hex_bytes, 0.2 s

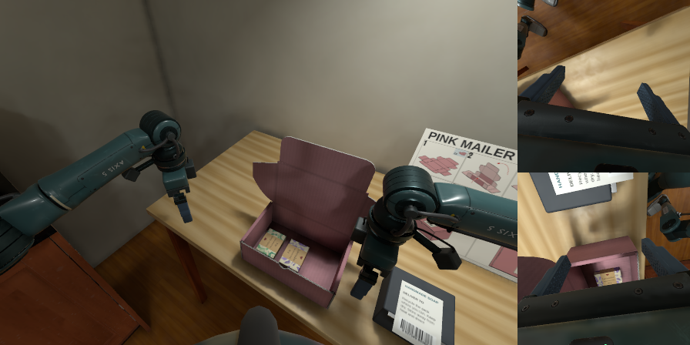R 212 437 225, 0 100 -1, -52 -1 -86, 108. L -192 431 399, 1 100 1, -35 0 94, 110. Base. Head 0 40. Camera 573, 0 64 76, 100 0 0

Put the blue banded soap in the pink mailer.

AC083D80A7E87E6800059800800800800800800000800800800800800
